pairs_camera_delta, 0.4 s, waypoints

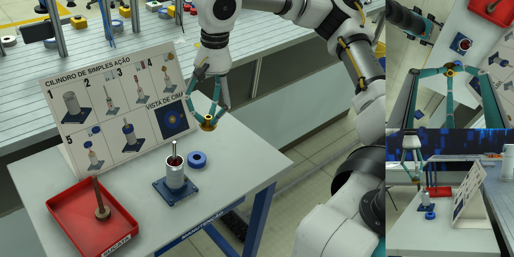R 40 -25 844, -3 77 64, -60 -53 60, 16, tips 0 -14 198, 13 8 199, -11 7 199. Camera 742, 2 -77 -64

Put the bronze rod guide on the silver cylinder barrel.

position x=-81 y=+21 z=-32 rotation rx=+0.3 ry=+0.6 rz=+0.0 grip=-15 thumb thumb_x=+0 thumb_y=+12 thumb_z=-4 index index_x=-16 index_y=-10 index_z=-6 middle middle_x=+16 middle_y=-8 middle_z=-6
